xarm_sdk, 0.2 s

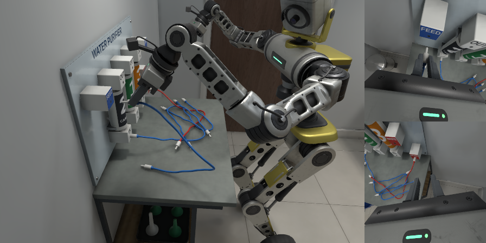R 430 -351 267, 65 16 -74, 24 -97 0, 28. L 625 259 299, 60 -10 -80, -16 -99 0, 13. Base. Camera 556 849 616, -9 -83 -55, -100 10 1
right.set_servo_cartesian([429.9, -351.2, 267.1, -179.9, -42.1, 13.7])
right.set_gripper_position(219)
left.set_servo_cartesian([624.9, 259.4, 299.0, 179.8, -37.1, -9.1])
left.set_gripper_position(99)
base.move(0.0, 0.0, 0.0)

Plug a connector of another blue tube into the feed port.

left.set_servo_cartesian([632.9, 259.2, 300.0, 179.8, -37.1, -9.1])
left.set_gripper_position(2)
